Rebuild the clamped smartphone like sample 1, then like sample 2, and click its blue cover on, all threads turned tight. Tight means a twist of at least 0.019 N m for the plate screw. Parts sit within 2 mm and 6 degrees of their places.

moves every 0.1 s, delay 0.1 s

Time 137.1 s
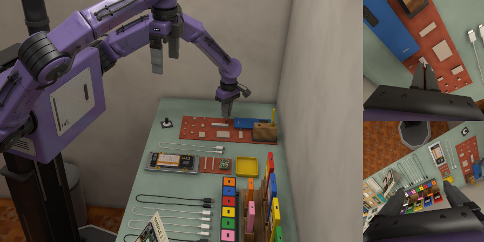C534 R490616494500600500539500592094e425590448 L547722590500600500422500438007e490609567

L501501501
L502501502
L502502502
L501503501
L500504500
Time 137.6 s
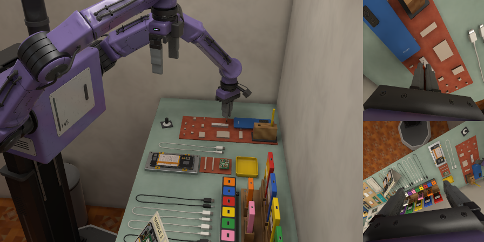C534 R490616494500600500539500592094e425590448 L548722590500600500422500438007e490610568

L500504500
L500503500
L500502500
hold
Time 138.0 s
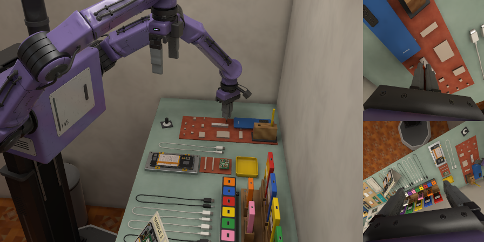C534 R490616494500600500539500592094e425590448 L548723590500600500422500438007e491611568

L500500500
L499493499
L497486496
L489483484
L479486469
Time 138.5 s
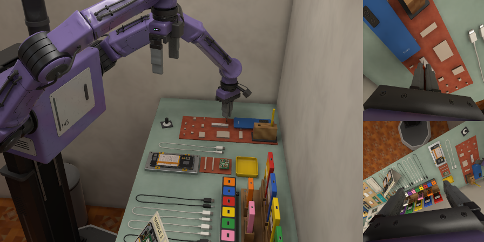C534 R490616494500600500539500592094e425590448 L547721590500600500422500437007e490609568

L469492454
L463496445
L459499441
L458500439
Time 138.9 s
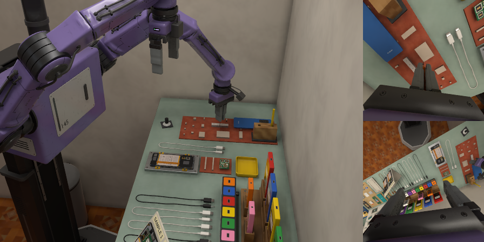C534 R490616494500600500539500592094e425590448 L538718576500600500422501437007e485602560

L457500439
L458499439
L458499439
L458500440
